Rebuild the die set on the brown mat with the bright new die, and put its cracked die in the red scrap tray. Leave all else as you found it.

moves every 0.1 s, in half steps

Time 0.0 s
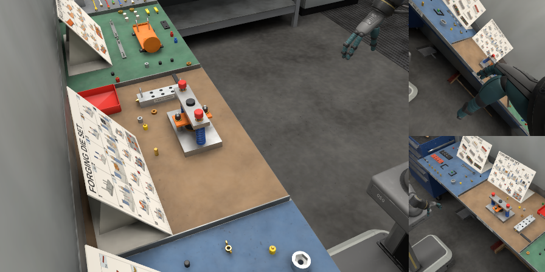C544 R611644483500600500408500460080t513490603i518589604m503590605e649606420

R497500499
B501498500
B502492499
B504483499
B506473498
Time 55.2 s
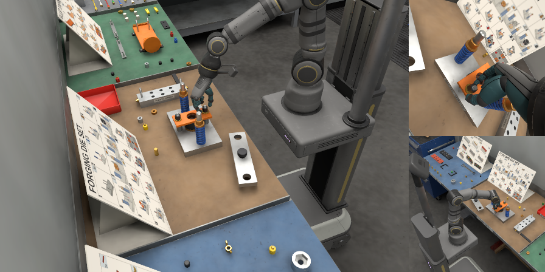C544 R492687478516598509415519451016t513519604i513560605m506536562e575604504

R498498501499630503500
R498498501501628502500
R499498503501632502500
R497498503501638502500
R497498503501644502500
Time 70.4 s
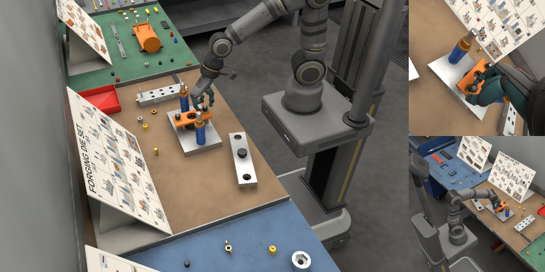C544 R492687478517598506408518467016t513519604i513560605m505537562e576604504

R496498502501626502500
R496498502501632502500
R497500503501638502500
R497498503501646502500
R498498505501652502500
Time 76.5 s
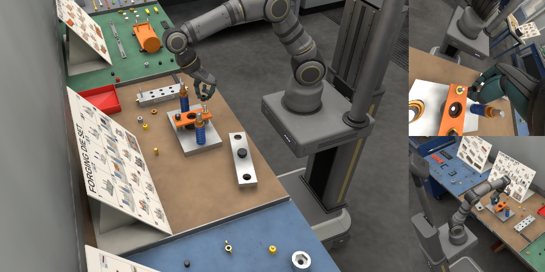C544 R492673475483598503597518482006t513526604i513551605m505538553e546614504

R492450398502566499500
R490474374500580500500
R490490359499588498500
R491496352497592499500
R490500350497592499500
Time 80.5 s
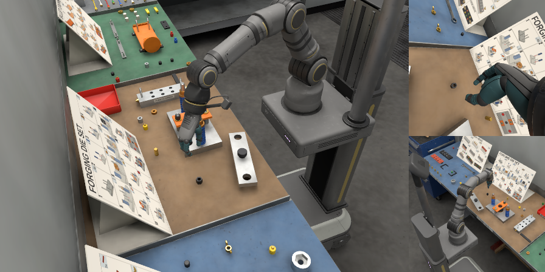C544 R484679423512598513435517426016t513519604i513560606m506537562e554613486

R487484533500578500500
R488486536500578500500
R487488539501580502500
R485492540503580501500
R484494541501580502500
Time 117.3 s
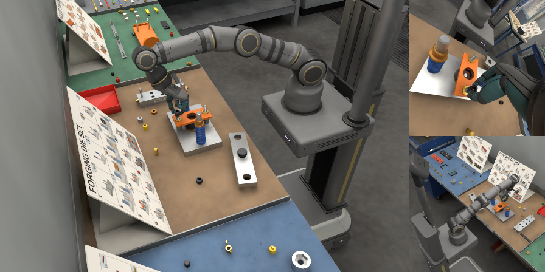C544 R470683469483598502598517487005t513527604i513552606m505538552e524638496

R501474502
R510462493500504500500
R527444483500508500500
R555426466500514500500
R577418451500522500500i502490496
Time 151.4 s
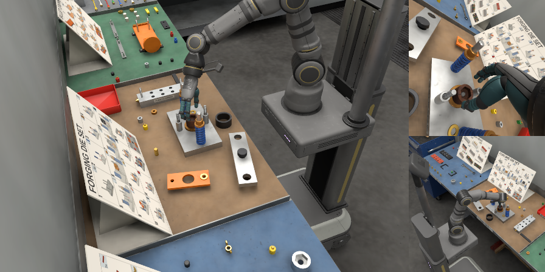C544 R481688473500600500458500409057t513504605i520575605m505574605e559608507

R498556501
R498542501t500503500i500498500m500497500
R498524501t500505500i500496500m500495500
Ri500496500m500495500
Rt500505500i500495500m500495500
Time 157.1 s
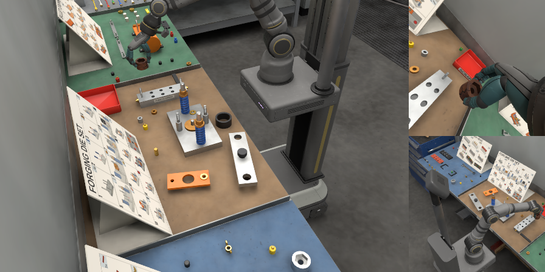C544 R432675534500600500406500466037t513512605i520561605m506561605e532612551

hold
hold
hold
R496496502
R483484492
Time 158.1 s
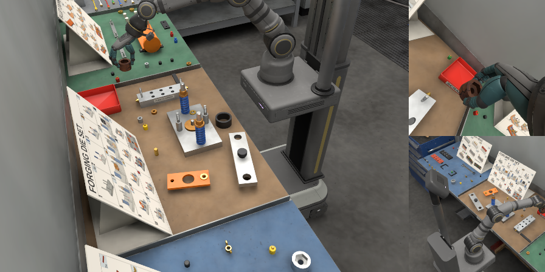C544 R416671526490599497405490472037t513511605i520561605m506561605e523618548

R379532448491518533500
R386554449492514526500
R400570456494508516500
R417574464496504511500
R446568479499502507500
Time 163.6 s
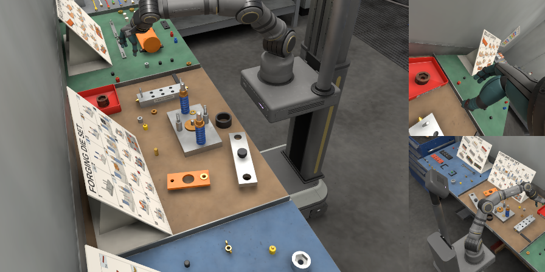C544 R426658531484599504439487578054t513506605i520573606m506573606e529623523

R582500535489594501500
R599500542488594503500
R608500547488594503500
R610500548488594503500
R609502549488594503500e528488494
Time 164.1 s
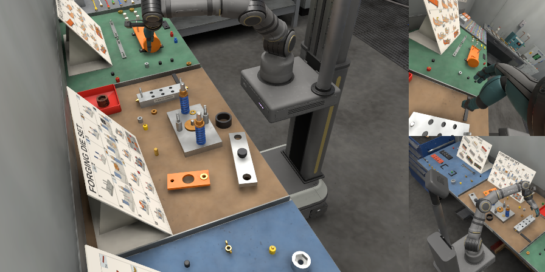C544 R445658538484599504500496600054t513506605i520573606m506573606e533622520

R599510542490580502500
R580522534495556503500
R555526523498532501500
R528520513
hold
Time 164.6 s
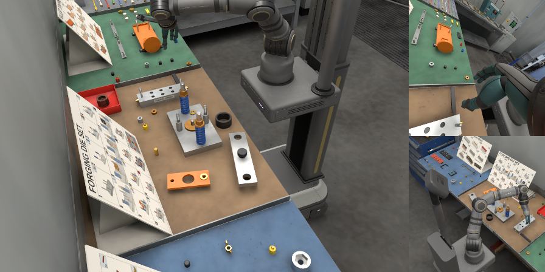C544 R461662545484599506537500593054t513506605i520573606m506573606e539619519

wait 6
R498500501
hold
hold
Ri500501500m500499499
Rt500496500i499505500m499490497
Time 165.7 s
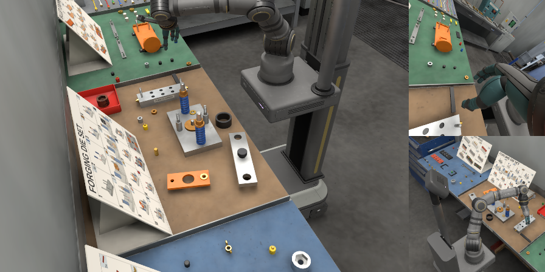C544 R461662545484599506538500593054t513506605i520573606m506572605e539619519

Rt500490500i496511500m499474484
Rt500486499i495513499m499469469
Rt500487499i495511498m500477467
Ri498505498m501490477
Ri498502499m501497487
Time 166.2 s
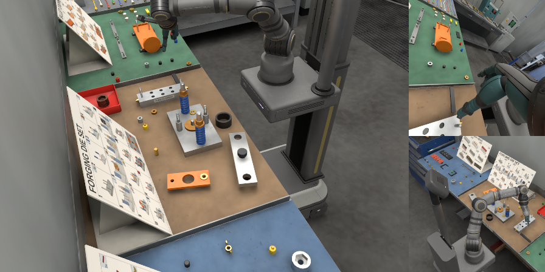C544 R461662545484599506538500593059t513490603i514587605m505537568e539619519

Rm500499493
hold
B500503500
B500513500
B500527500
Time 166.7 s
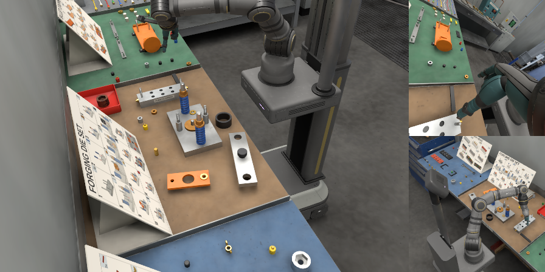C544 R461662543485599506538500593060t513489603i513587604m505537563e539619518

B500541499
B501552499
B501560499
B501564499
B501566498
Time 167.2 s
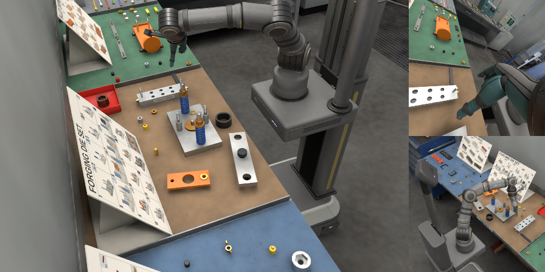C544 R471662516485599506538500593060t513489603i513587604m505537563e548619493

B501563499
B500557499
B500547499
B500535499
B501520500
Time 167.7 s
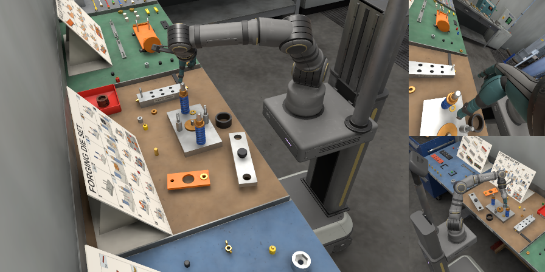C544 R479662493484599507538500592060t513489603i513587604m505537563e556619468

hold
hold
hold
hold
hold
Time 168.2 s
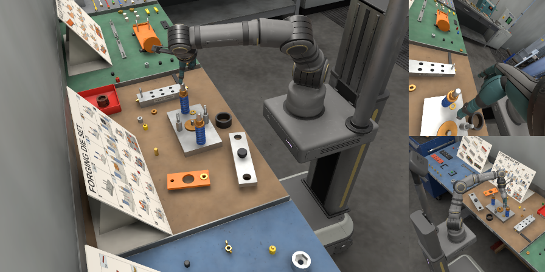C544 R479662492485599506538500592060t513489603i513587604m505537563e557619466

hold
R504516500t500502501i500498501
R508534498t500507501i500493499
R511548495t500510498i500488493
R513554494500498500500t500512494i500488488
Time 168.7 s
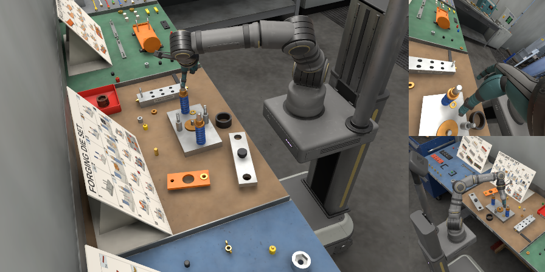C544 R480667492485599506538500592047t512496603i513575601m505537563e558619466

R511554495i500490488
R510554498i500490493
R504552500t497498492i500496497
R502552499i500498499
R498550501t499499488i501497500
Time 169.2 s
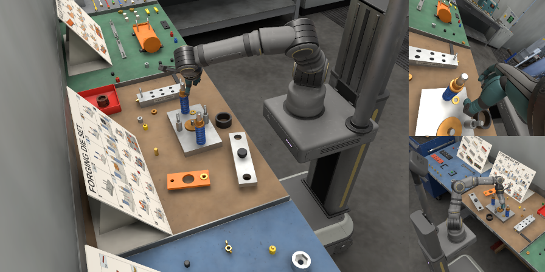C544 R481678491484599506537500593032t514507597i513566591m505537563e559620464

R496550502t499507492i500497500
R497550503t499501500
R496550502t500504499i501494498m500500498
R496550502t500502498i500499500m501500500
R496550502t500501497i500501500
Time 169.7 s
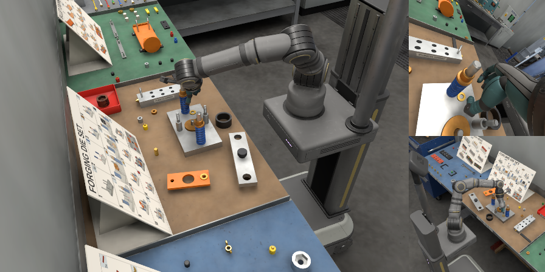C544 R481689491485599507537500593024t513512592i514561591m505537562e557623461

R496550502t500502498m500500501
R498546501t501503499
R499532503
Rt500502500
hold
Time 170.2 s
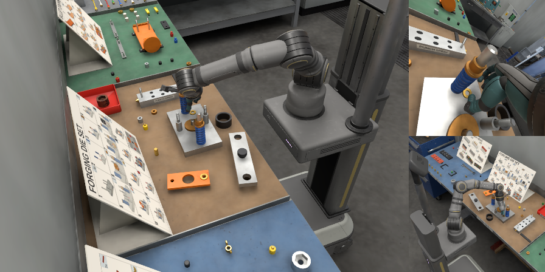C544 R480696491484599506537500593022t514515590i514563591m505537562e555626459

hold
hold
R498514501
R496528502
R496536502
R497532503
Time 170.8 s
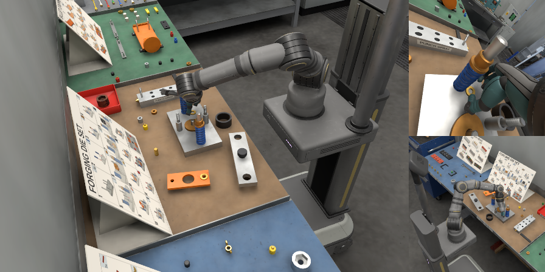C544 R480700491484599506537500593022t513515591i514563591m505537562e554627459

R499528503
R499524503
hold
hold
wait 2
R500500500
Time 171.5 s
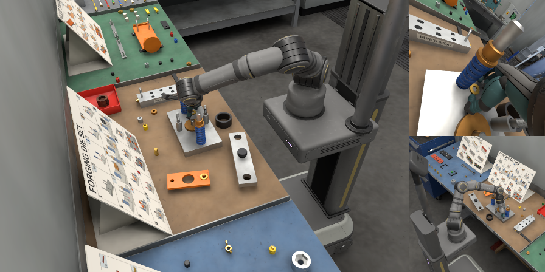C544 R480704491484599506537500593022t513515591i514563591m505537562e553629458

hold
R500502500
hold
R499502503t500502500i500498500
R499502503t500504500i500495500
Rt501505500
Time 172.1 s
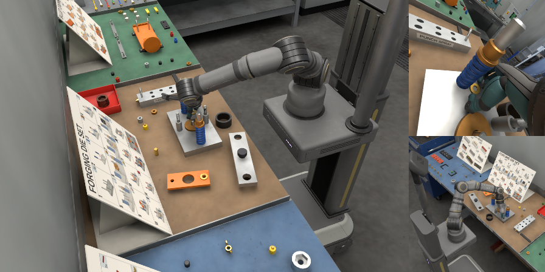C544 R480704492484599506537500593018t513518591i514560591m505537562e552629458

Ri501495500
Ri501495500
Rt500502500
Rt500502500i500495500
Rt500503500i500496501
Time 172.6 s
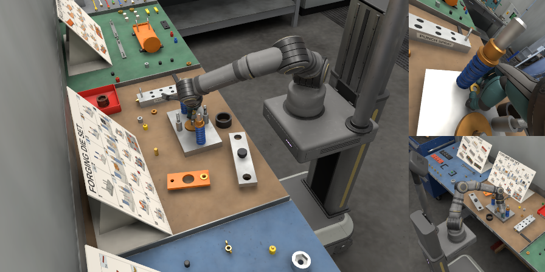C544 R480704492484599506537500593011t514521591i515554592m505537562e552629458

Rt500499500i500499500
Rt500502499i500498499m500500499
R498502501t500503498i500497498m500500497
R498502501t501505498i501496498
Rm500500497
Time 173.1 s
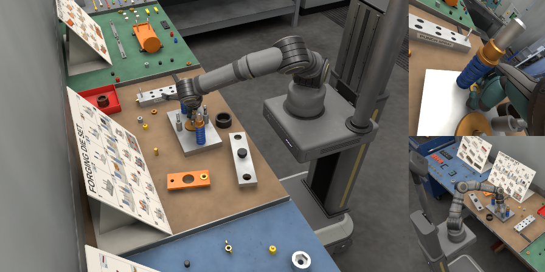C544 R480704491484599506537500593010t514522591i515554591m505537559e552629458

Rm500500497
hold
hold
Rm500500497
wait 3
R499496503
R501492502
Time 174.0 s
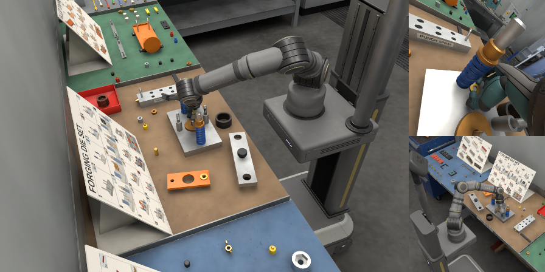C544 R480704491484599506537500593010t515522591i515554591m505537555e552629458

R501486502
R503480501t500502499i500496499
R504478498i500497499m500500501
R504476498m500500502
hold
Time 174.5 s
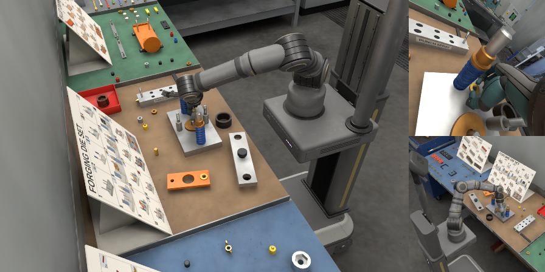C544 R481700491484599506537500593010t515523591i515554592m505537555e554627458

R501490502499500498500i501496499
hold
hold
hold
R498474501
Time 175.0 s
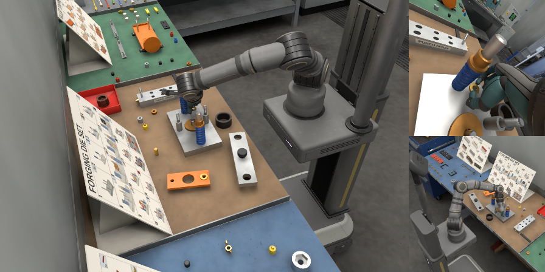C544 R481699491485599506537500593010t515523591i515554592m505537556e554627459

R498450501
R498426501
R500414500
R498396496
R498382490500498500500
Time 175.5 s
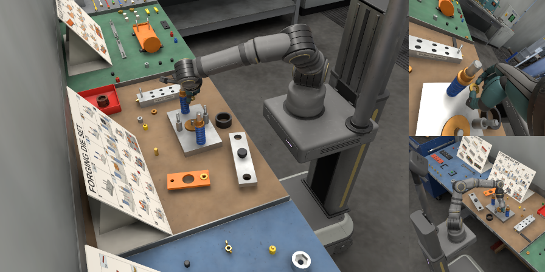C544 R481686491485599506537500593010t515523591i515554592m505537556e557622462

R494382474500486500500
R493394457503468501500t499502499i500496498
R492422449503440501500
R491446447503418501500i501495498
R490468445503402501500t500501499i501496498
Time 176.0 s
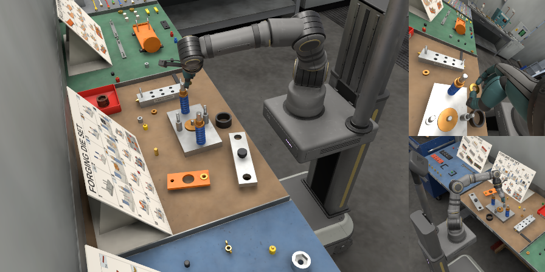C544 R479666483483599502511499599010t514523591i515554592m505537556e564616467

R490480441503396501500
R488488433503394501500
R487494429503394501500
R485496425503394501500
R484498423503394501500
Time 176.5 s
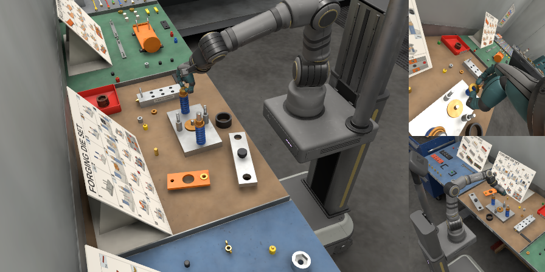C544 R477663469485599492441497581010t514522591i515553592m505537556e574607482

R483500422501394502500t500502499
R484500423501392502500
R486500432501392502500t500503498m500500499
R488500442499394503500t500504498i501495498
R490498459499396503500m500500498
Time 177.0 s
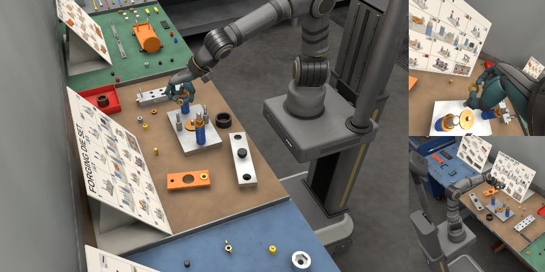C544 R474663454494599486402496518010t514523591i515553592m505537556e573605492

R490500474497398503500
R490500483497398503500
R489500485495398503500
R490500483493396503500
R491502480493394503500
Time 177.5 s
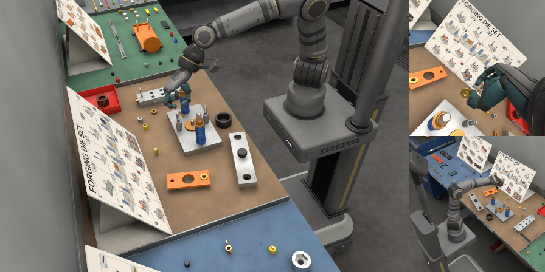C544 R473664449504599485414495450005t514525590i516550590m505537554e568606489

R490504478493394503500t501503499i500498500m500501500
R490506478495392503500t500499501i499501502m500500504
R492506484494416501500t500503501i500497502m500500508
Rt500503501
Rt500504500i500495500m500500504
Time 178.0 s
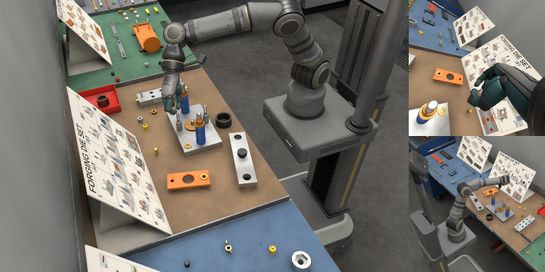C544 R472665445511598487462492408001t514528590i516547592m505537561e552614482

Rt500504500i500495499
Rt500504500
Rt500504500
R502506504502490504500t500495500i499509500
R507520506503474507500t500489501i498515500
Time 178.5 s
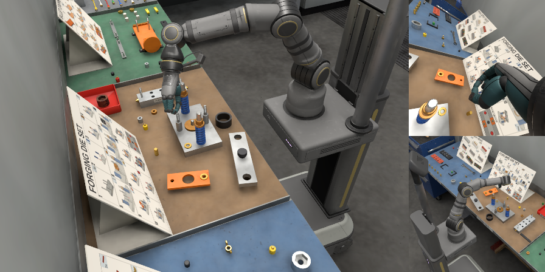C544 R472665446512598486464491407000t515532591i516545591m505537562e551614482

R510532508504460514500t499486500i498518500
R513540509505450515500t499488501
R513542509506448517500
R513542509508446516500t500497500
R510546508507452515500t500499499
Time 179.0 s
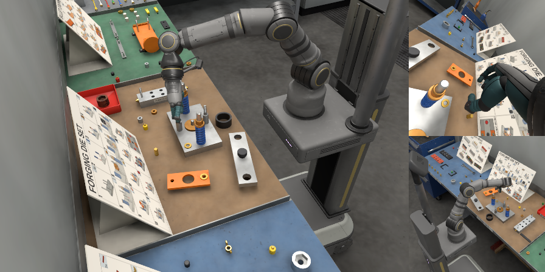C544 R475672447504600493496493400020t514517591i514562591m505537562e547617482

R510552508505462511500
R510560507503476505500
R507566506
R506570504
R505570502
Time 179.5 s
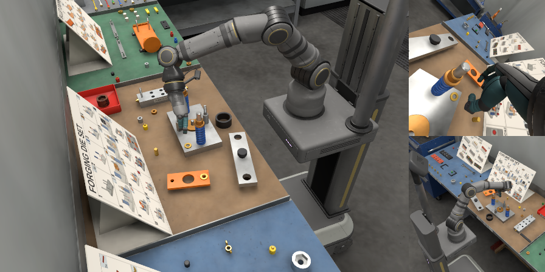C544 R476685448501600496514496401020t514516590i514562591m505537562e544619481

R506570504e490512487
R504564505e490514487
R503550503
hold
hold
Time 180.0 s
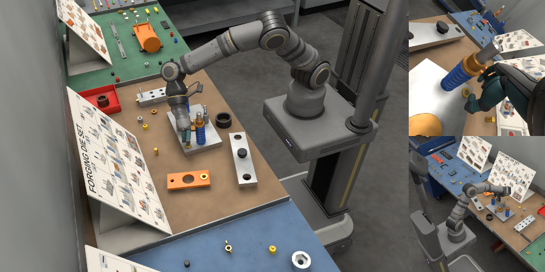C544 R477697449501600496514496401020t514516590i514562591m505537562e542622479

hold
hold
R496514502
R496528502
R496534502
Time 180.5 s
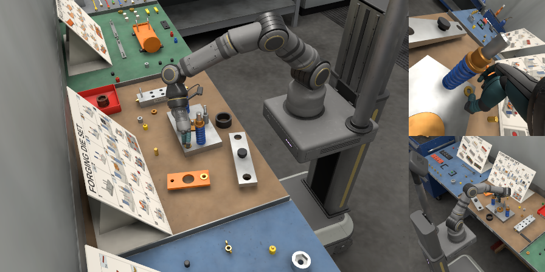C544 R477700449501600496514496401020t514516590i514562591m505537562e541622479

R498530501
R498524501
R498520501
R498514501
hold
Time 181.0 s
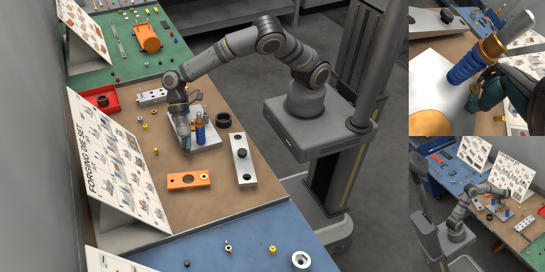C544 R477704449501600496514496401020t514516590i514562591m505537562e540624478

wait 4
R501502502
hold
Rt500505500i500495500
Rt501505500
R500500500i501495500
Ri501495500
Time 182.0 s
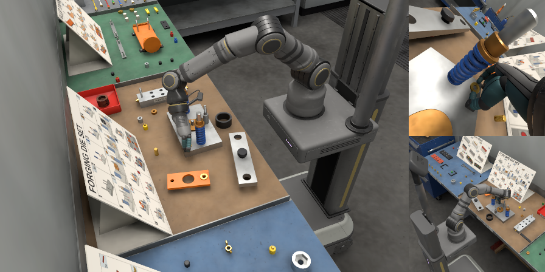C544 R477704449501600496514496401013t514521590i514557592m505537562e540624478

Ri500495500
Rt500502500i500495500
Rt500499501i500499500
R498502501t500501500i500498499m500500499
Rt500502499i501497498m500500497
hold
Rt500504499i501495499m500500497
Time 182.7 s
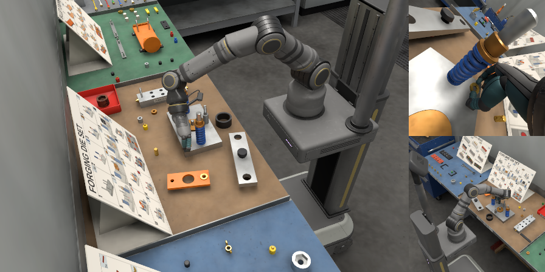C544 R477704449501600496514496401011t514522590i515554591m505537560e540624478

Rt500503499m500500497
hold
Rm500500498
R500502500
hold
hold
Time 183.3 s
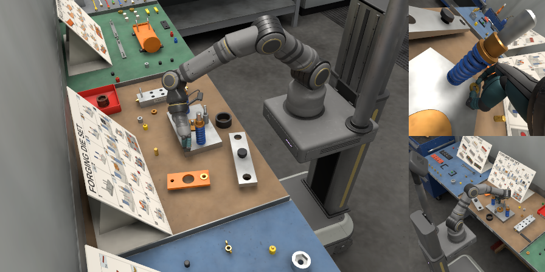C544 R477704449501600496514496401010t514523591i515554592m505537556e540624478

hold
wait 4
R498496501
R498492501
R498484501
R501480502t500503498i501495497m500501498
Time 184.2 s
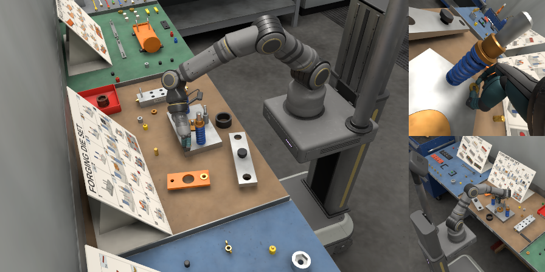C544 R477703449501600496514496401010t514523591i515554592m505537556e540624478

R501476502
R500478500
R500482500
hold
Rm500500499
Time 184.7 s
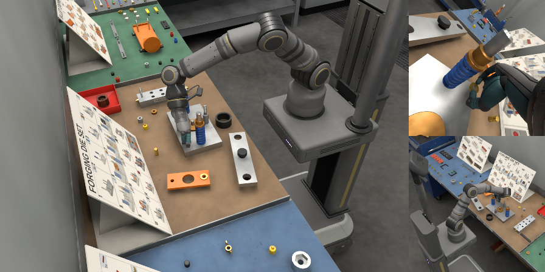C544 R477699449501600496514496401010t515523590i515554592m505538554e541622479

hold
hold
R484496490
R470492479
R459488468
R455486464
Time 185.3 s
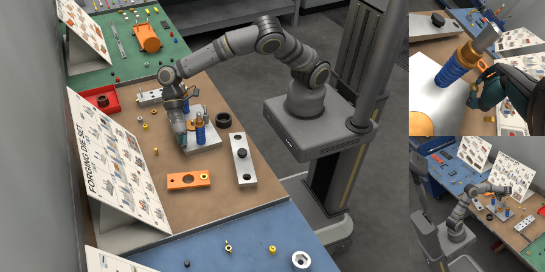C544 R473698446501600496514496401010t515523590i515554592m505538553e539625478

R454486462
R454486462
R458488458
R465492452
R477496445
